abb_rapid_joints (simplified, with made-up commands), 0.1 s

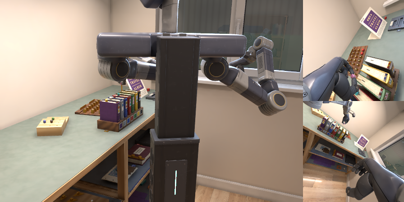R joints 99 63 -42 107 99 -105 -37, 323 -416 290, 14 0 -99, 78 62 11, 50, tips 15 14 124, 21 79 125, 4 79 125, -13 80 122, -27 82 109. L joints -53 80 77 85 -76 -63 -5, 606 161 209, 3 2 -100, -91 -42 -4, 3, tips 18 -34 106, 18 -58 108, 6 -45 63, -10 -42 56, -22 -42 51. Torso joints 632. Base. Camera -1059 224 590, 95 -14 -28, -14 -99 2
T_ROB_R: MoveAbsJ [98.9,62.7,-42.2,106.8,99.0,-104.6,-36.8], v10, fine, tool0;
T_ROB_R: g_MoveTo 49.8;
T_ROB_R: Set_thumb [14.5,14.4,124.0];
T_ROB_R: Set_index [20.9,78.9,125.3];
T_ROB_R: Set_middle [4.3,79.5,125.0];
T_ROB_R: Set_ring [-12.7,80.3,121.5];
T_ROB_R: Set_little [-27.2,82.0,109.2];
T_ROB_L: MoveAbsJ [-52.9,80.3,77.1,84.6,-76.1,-62.6,-4.9], v10, fine, tool0;
T_ROB_L: g_MoveTo 2.5;
T_ROB_L: Set_thumb [17.7,-33.9,106.0];
T_ROB_L: Set_index [18.3,-58.0,108.2];
T_ROB_L: Set_middle [6.3,-44.8,63.0];
T_ROB_L: Set_ring [-9.7,-42.2,55.8];
T_ROB_L: Set_little [-21.9,-41.8,50.5];
Set_torso [631.9];
Set_base [0.0,0.0,0.0];

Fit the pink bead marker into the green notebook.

T_ROB_R: g_MoveTo 49.9;
T_ROB_R: Set_thumb [14.7,14.1,124.0];
T_ROB_R: Set_index [20.8,79.6,125.0];
T_ROB_R: Set_middle [4.3,79.4,124.8];
T_ROB_R: Set_ring [-12.8,80.2,121.5];
T_ROB_R: Set_little [-27.3,82.4,108.8];
T_ROB_L: MoveAbsJ [-52.7,79.2,78.0,84.2,-75.1,-62.0,-4.6], v80, fine, tool0;
T_ROB_L: g_MoveTo 0.0;
T_ROB_L: Set_thumb [18.0,-39.5,103.0];
T_ROB_L: Set_index [19.4,-52.0,105.5];
T_ROB_L: Set_middle [6.3,-44.9,63.0];
T_ROB_L: Set_ring [-9.8,-42.4,55.7];
T_ROB_L: Set_little [-21.5,-41.8,50.4];
Set_base [0.1,0.1,0.0];
